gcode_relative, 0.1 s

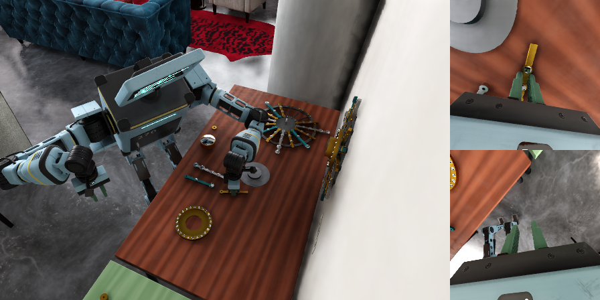R 356 -344 198, 1 0 -100, 0 -100 0, 26. L 529 154 14, 1 0 -100, 81 -59 1, 11. Base. Camera 1120 -301 1120, -55 38 -74, 57 82 0

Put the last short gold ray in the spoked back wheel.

T2 G91 G1 X0.0 Y0.0 Z3.5 A0.0 B0.0 C0.0 S0.0
